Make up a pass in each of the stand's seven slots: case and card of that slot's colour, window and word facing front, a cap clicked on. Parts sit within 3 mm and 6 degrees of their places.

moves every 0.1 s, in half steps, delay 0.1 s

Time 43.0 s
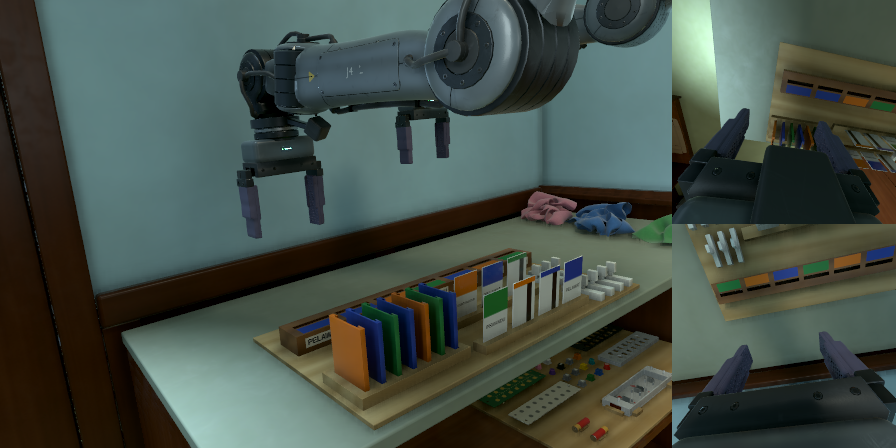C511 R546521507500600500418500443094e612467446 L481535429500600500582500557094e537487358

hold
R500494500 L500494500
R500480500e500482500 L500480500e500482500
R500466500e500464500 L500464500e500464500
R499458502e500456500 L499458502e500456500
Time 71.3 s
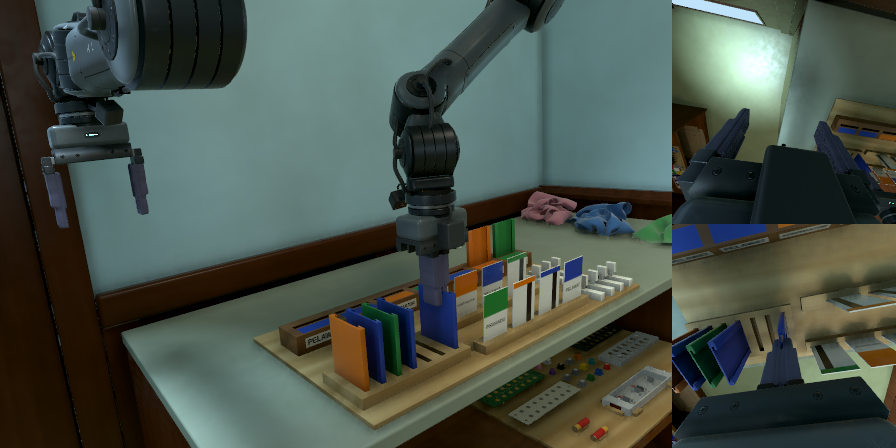C511 R532565421500600500582500557002e583454461 L417524423500600500582500557094e473477352

R500464500e501482514
R499436502500502500500e503472524
R501414508500506500500e512466529
R510414532498526499500e529466530
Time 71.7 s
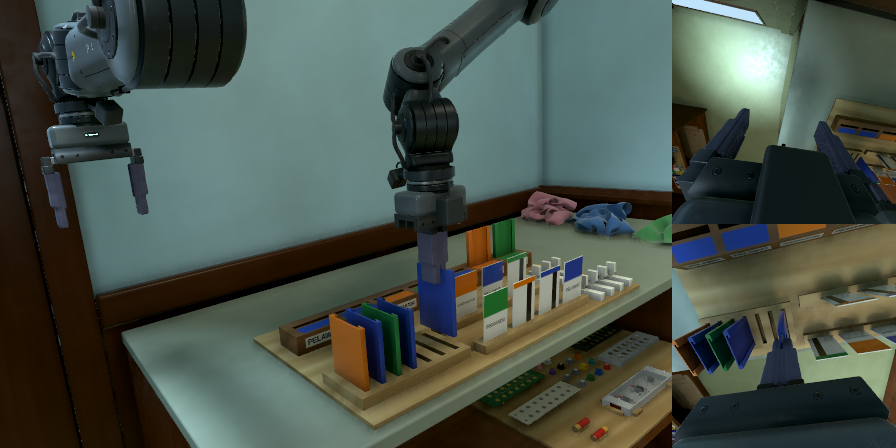C511 R532554421499600500583500556002e584451464 L417524423500600500582500557094e473476352

R519428558498548499500e547462532
R528454587500562500500
R533476607500570500500
R535492613498572499500
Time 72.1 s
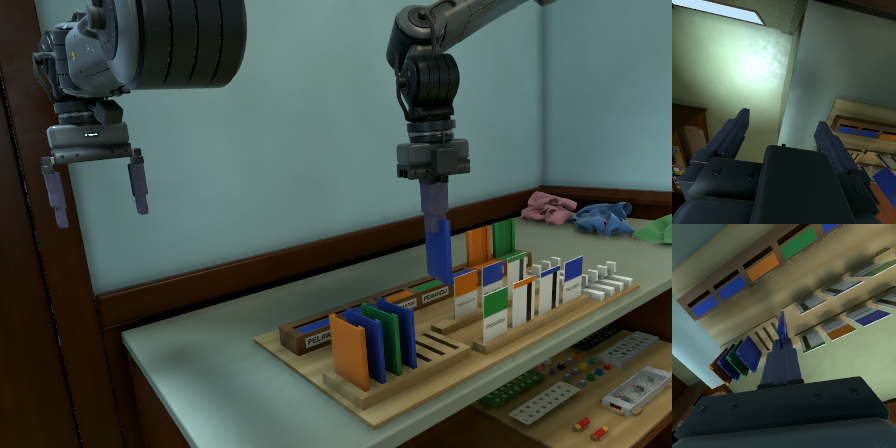C511 R537541436499600500598501522002e594443470 L417524423500600500582500557094e473477352

R534500615500572500500
R535504613500570500500
R536506615500570500500
R535512613500570500500
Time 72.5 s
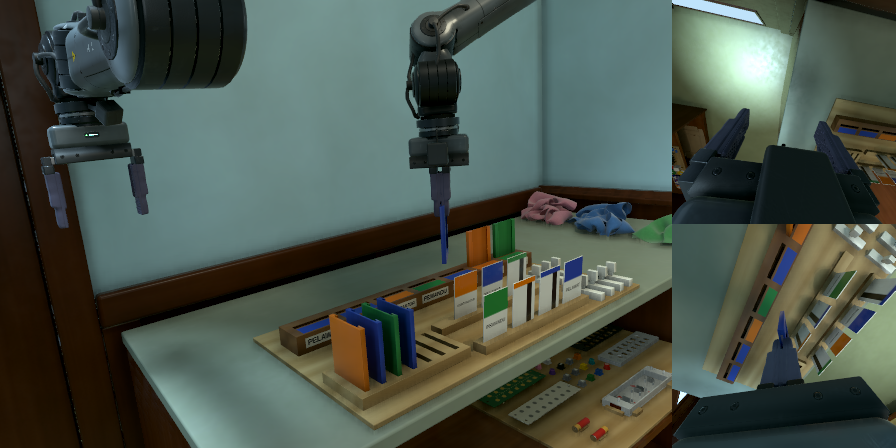C511 R544541461500600500594500467002e608437472 L417524423500600500582500557094e473477352

R533520609501570498500
R529534593501564498500
R521546571500552500500
R513548540500532500500
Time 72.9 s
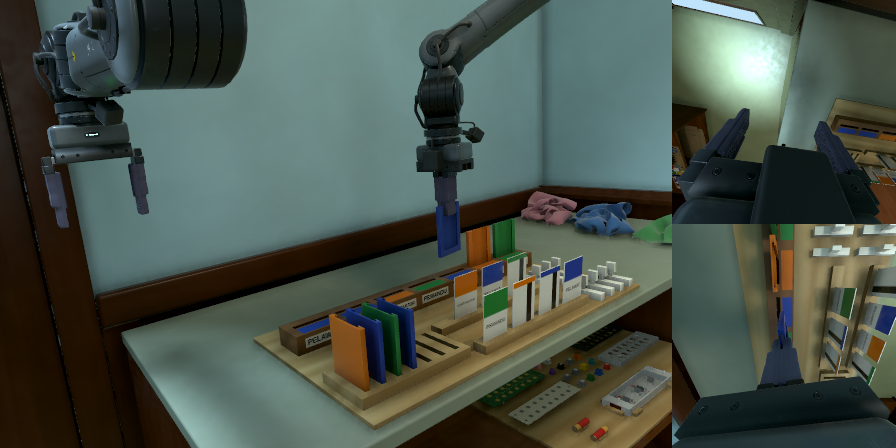C511 R551547484500600500566499425002e612436471 L417524424500600500582500557094e473477352

R504540517502514501500
R499528504502506501500
R500516500e492502501
R500510500
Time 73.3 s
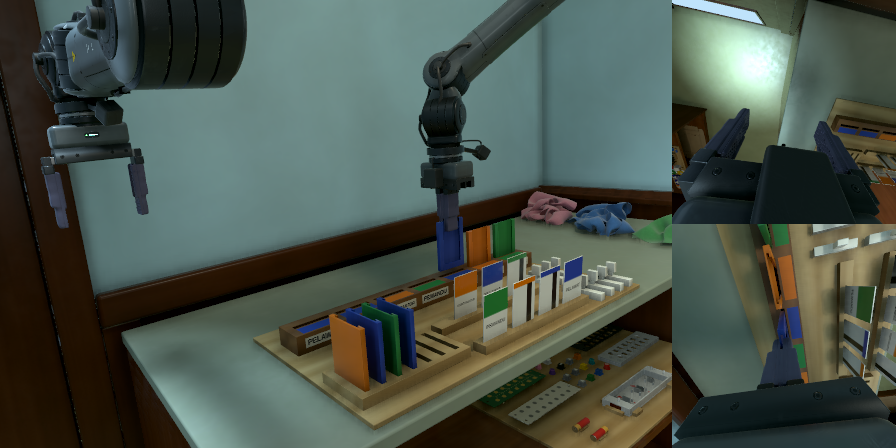C511 R552555488500600500557500418002e610441470 L417524423500600500582500557094e473477352

R500506500
hold
hold
hold
R502502501
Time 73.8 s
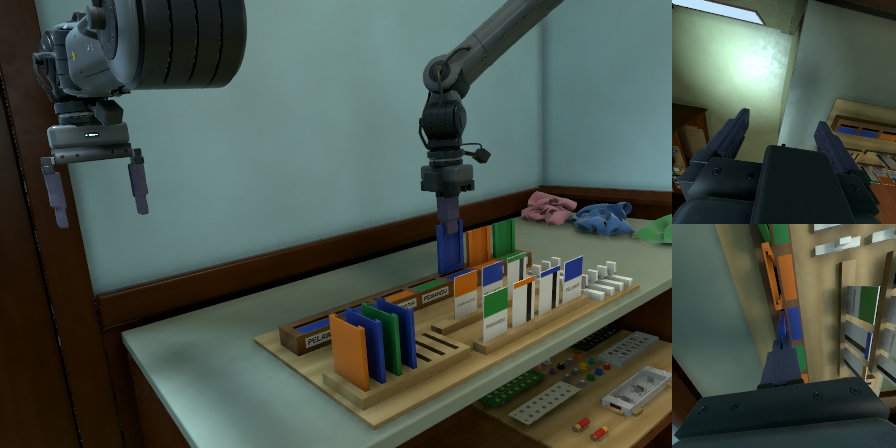C511 R552556488500600500557500418002e609441470 L417524423500600500582500557094e473477352

R503506500
R501512498
R501516498
R500520500
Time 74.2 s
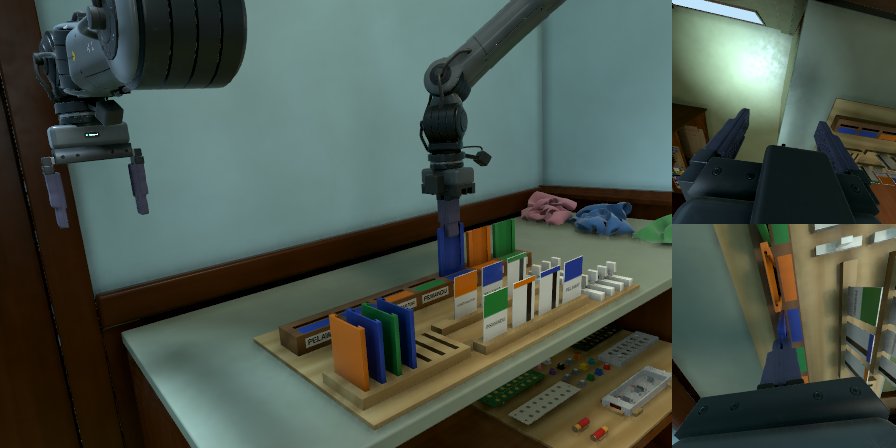C511 R553558488500600500557500418002e608441470 L417524423500600500582500557094e473477352

R500522500
R498520499
R500514500
R502508501
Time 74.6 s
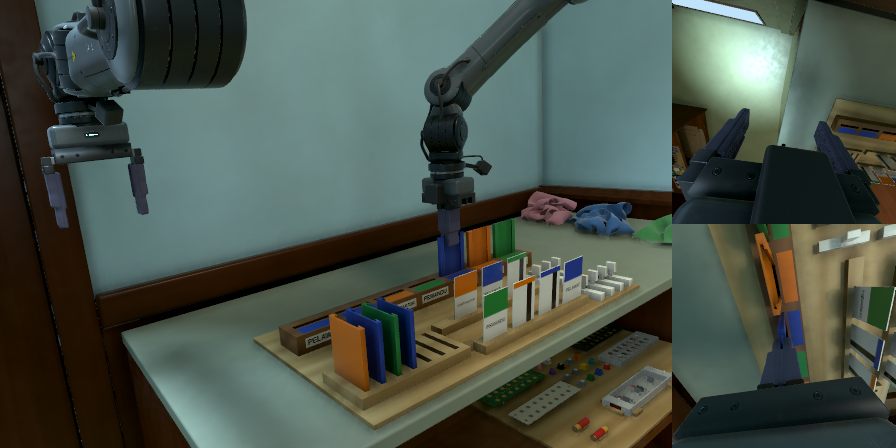C511 R553562487500600500557500418002e606444469 L417524423500600500582500557094e473477352

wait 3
R500500500500500500515
R500500500500500500507
hold
hold
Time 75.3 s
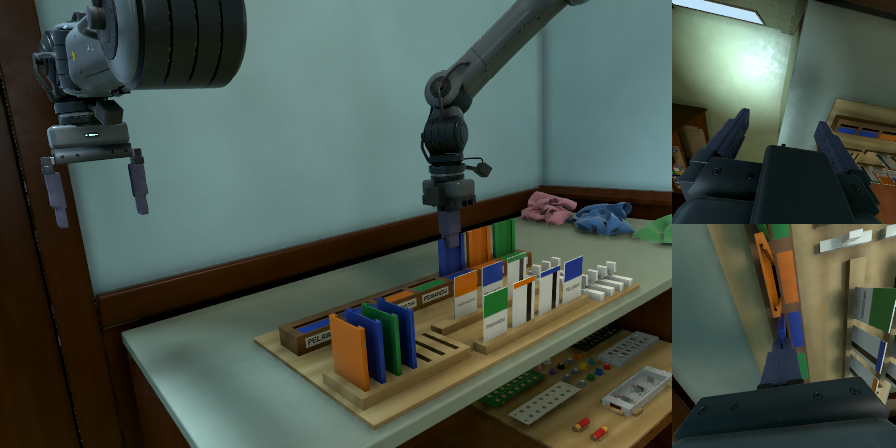C511 R553563488500600500557500418002e606444468 L417524423500600500582500557094e473477352

hold
hold
hold
hold
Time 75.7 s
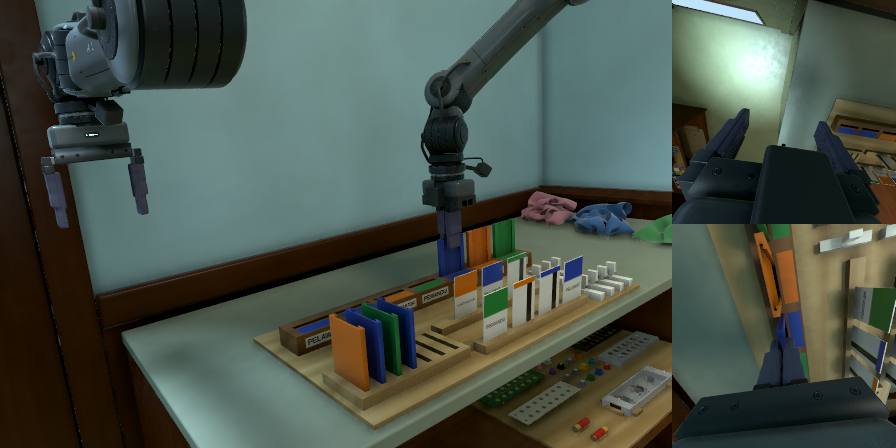C511 R553563488500600500557500418007e606444468 L417524423500600500582500557094e473477352

R500484500
R498468499500500500508
R497460497
R493462489
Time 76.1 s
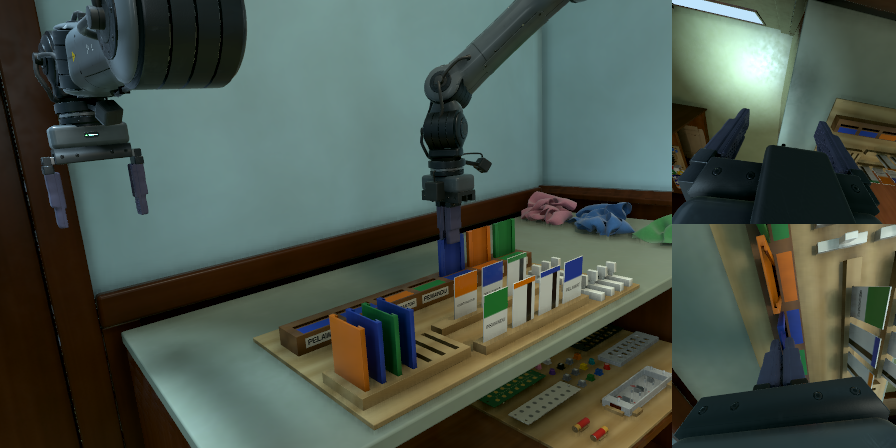C511 R553559487500600500557500418007e608443469 L417524423500600500582500557094e473477352

R483466467500498500500
R473474445500492500500
R458484420500472500500
R449492402498448499500
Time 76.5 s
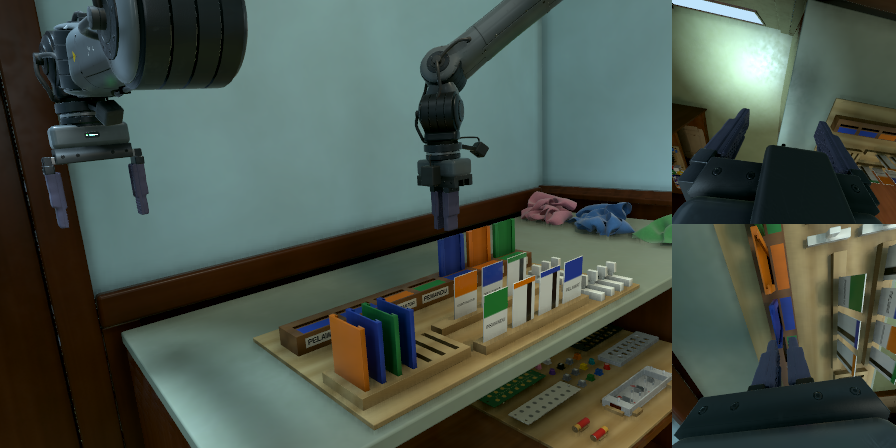C511 R549552481499600500559501420015e610440470 L417524423500600500582500557094e473477352

R444496392498436499500e455512501
R444500392500434500500e445514500
R446502394500434500500
R446502394500436500500
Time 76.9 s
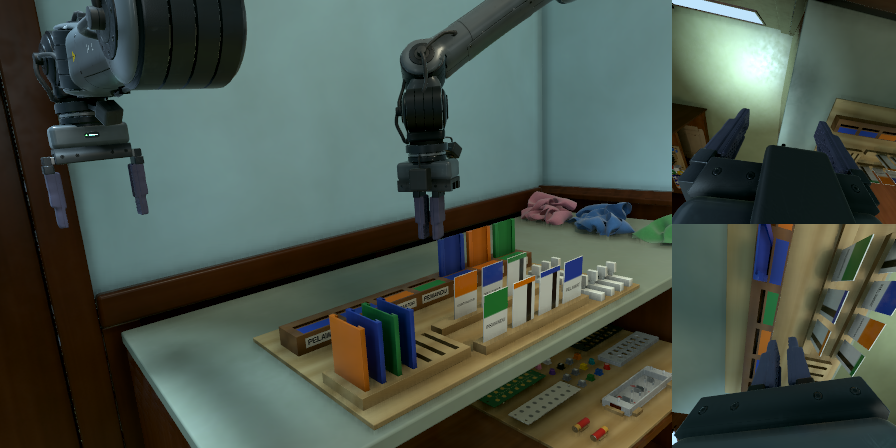C511 R537550458500600500588500453015e601443470 L417524423500600500582500557094e473477352

R445502395500436500500
R446502394500434500500
R446502394500434500500
R445502395500434500500
